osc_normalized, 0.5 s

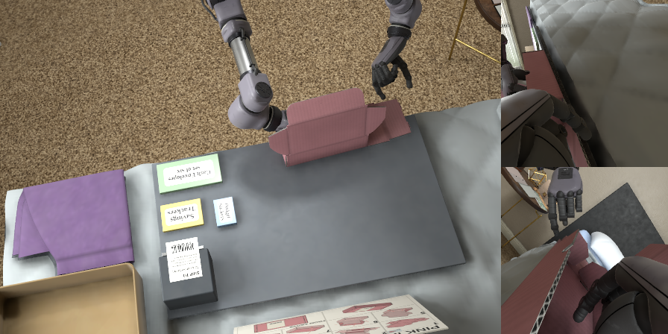R 453 -43 734, 30 31 -90, -1 95 32, 4, tips 16 35 122, 22 64 126, 5 43 74, -11 40 66, -27 38 59. L 357 218 724, 83 15 -54, -12 99 9, 41, tips 15 -8 125, 24 -84 126, 5 -43 74, -11 -40 66, -27 -38 59. Base. Camera 1309 -291 2216, -49 4 -87, 24 97 -9

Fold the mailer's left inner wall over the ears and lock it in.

[0.000, 0.000, 0.000, 0.000, 0.000, 0.000, 0.06, 0.000, 0.000, 0.000, 0.000, 0.000, 0.000, 0.000, 0.000, 0.000, 0.000, 0.000, 0.000, 0.000, 0.000, 0.000, 0.134, -0.015, 0.096, -0.206, -0.067, 0.023, 0.15, 0.000, 0.000, 0.000, 0.000, 0.000, 0.000, 0.000, 0.000, 0.000, 0.000, 0.000, 0.000, 0.000, 0.000, 0.000, 0.000, 0.000, 0.000]
